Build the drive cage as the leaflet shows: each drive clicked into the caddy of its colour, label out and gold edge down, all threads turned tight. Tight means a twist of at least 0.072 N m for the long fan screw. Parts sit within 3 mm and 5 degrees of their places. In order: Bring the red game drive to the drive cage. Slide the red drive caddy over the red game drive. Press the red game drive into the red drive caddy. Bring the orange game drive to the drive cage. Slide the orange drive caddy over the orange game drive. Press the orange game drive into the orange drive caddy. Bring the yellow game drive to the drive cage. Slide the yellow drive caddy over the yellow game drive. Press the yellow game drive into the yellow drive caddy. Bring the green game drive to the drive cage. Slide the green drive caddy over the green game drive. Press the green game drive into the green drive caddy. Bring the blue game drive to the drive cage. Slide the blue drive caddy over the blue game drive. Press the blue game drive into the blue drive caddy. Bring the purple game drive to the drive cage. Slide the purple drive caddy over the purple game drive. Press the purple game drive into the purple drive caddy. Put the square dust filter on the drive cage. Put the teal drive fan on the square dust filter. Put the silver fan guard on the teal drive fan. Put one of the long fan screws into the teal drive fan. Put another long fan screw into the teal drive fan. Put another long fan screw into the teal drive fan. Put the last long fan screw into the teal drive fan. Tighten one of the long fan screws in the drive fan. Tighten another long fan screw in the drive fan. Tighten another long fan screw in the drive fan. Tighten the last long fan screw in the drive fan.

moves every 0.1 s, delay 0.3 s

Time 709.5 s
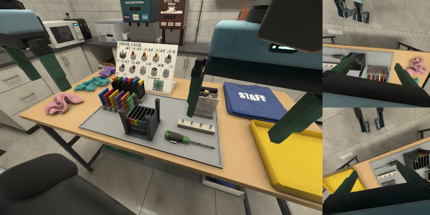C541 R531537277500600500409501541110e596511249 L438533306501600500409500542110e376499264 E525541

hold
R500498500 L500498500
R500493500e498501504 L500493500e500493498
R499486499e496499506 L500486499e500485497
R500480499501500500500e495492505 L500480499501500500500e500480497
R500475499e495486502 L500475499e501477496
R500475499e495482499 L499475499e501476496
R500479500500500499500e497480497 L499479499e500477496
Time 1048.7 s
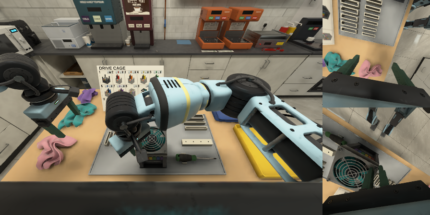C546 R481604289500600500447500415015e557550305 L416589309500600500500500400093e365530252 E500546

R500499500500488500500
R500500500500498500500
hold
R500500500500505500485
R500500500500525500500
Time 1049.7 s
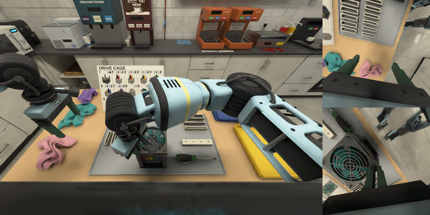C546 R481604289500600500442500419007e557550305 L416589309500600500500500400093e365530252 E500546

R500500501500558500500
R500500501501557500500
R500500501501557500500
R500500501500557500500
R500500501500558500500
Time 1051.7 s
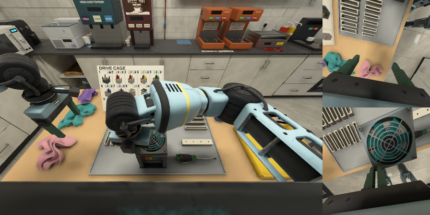C546 R481604289500600500595500469007e556557305 L416589309500600500500500400093e365530252 E500546

R500500500499533500500
R500500500500507500510
R500500500500478500508
R500500500500454500500
R500500500500444500500
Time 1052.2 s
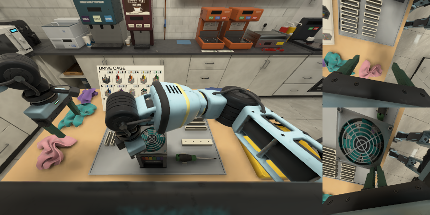C546 R481604289500600500556500417018e556559304 L416589310500600500500500400093e365530252 E500546

R500500500500443500500
R500500500500443500500
R500500500500442500500
R500500500500442500500
R500500500500443500500
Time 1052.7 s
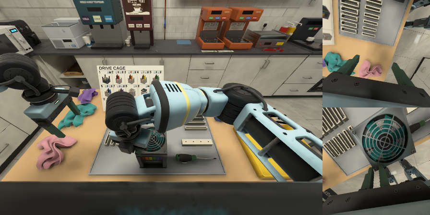C546 R481604289500600500600500497015e556556305 L416589310500600500500500400093e365530252 E500546

R500500500501443500500
R500500500501442500500
R500500500500442500500
R500500500500443500500
R500500501500443500500
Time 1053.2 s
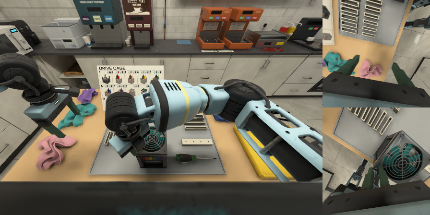C546 R481604289500600500547500588015e556554305 L416589310500600500500500400093e365530252 E500546

R500500500500443500500
R500500500500443500500
R500500500500442500500
R500500500500443500500
R500500500500443499500
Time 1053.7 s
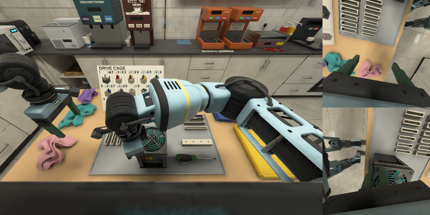C546 R481604289500600500443500582015e557552305 L416589310500600500500500400093e365530252 E500546

R500500500500443499500
R500500500500442500500
R500500500500442500500
R500500500500443500500
R500500500500443500500
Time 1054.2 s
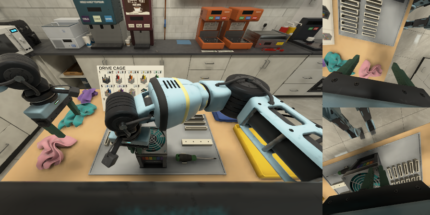C546 R481604289500600500401500487015e557550305 L416589310500600500500500400093e365530252 E500546

R500500500500443500500
R500500500500443500500
R500500500500446500500
R500500500500466500500
hold
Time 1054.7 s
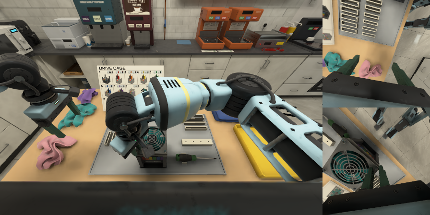C546 R481604289500600500467500406015e557549305 L416589310500600500500500400093e365530252 E500546

hold
hold
R500500500500524500485
R500500500500549500500
R500500500500557500500
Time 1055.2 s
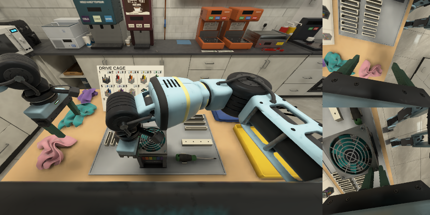C546 R481604289500600500496500400015e557549305 L416589310500600500500500400093e365530252 E500546

R500500500500557500500
R500500500500558500500
R500500500500558500500
R500500501500557500500
R500500501500557500500
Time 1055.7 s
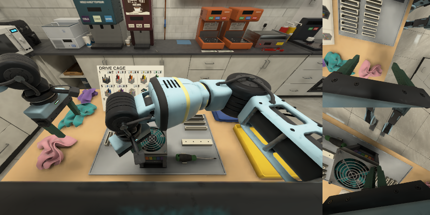C546 R481604289500600500408500462007e557550305 L416589309500600500500500400093e365530252 E500546

R500500501500558500500
R500500501500557500500
R500500501500557500500
R501500500500558500500
R501500500501558500500
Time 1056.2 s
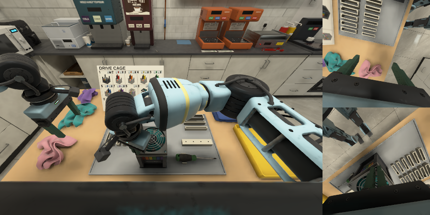C546 R481604289500600500417501556007e556551305 L416589310500600500500500400093e365530252 E500546

R501500500500557500500
R501500500500557500500e500507500
R501500500500557500500
R501500500500557500500
R501500500500558500500
